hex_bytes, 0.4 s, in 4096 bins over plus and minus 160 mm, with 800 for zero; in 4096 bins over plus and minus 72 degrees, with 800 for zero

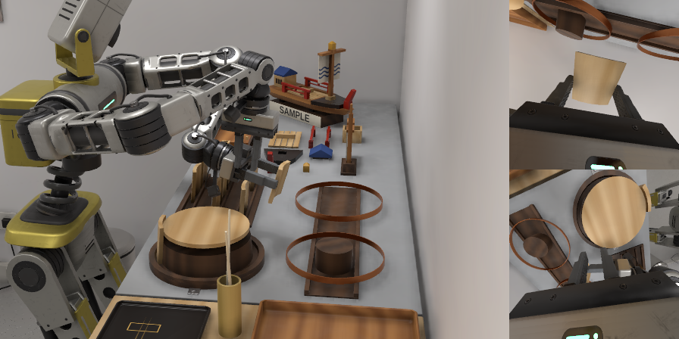R -21 583 1496, -10 99 2, -96 -10 26, 25. L 48 656 1592, 91 24 -33, 32 4 94, 72. Base. Camera 811, 0 37 93, 100 1 0

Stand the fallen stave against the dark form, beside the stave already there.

4006387CF8027F28A9C6A7F07B07C084B72485971D800800800
